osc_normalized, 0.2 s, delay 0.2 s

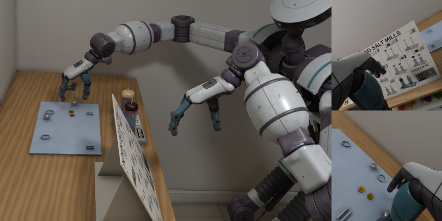R 837 -437 62, 0 0 -100, 99 12 0, 47, tips 22 12 153, 22 104 155, 9 54 93. L 563 211 252, 0 0 -100, -100 0 0, 119, tips 22 14 152, 30 -130 154, 6 -130 154. Base. Camera 1065 1231 809, -33 -85 -42, -94 30 13

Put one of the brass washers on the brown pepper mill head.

[0.018, 0.042, -0.039, 0.000, 0.000, 0.000, 0.48, 0.011, 0.046, -0.077, 0.011, -0.044, -0.059, 0.000, 0.000, 0.000, 0.000, 0.000, 0.000, 0.000, 0.000, 0.000, -1.00, 0.000, 0.000, 0.000, 0.000, 0.000, 0.000, 0.000, 0.000, 0.000, 0.000, 0.000, 0.000]
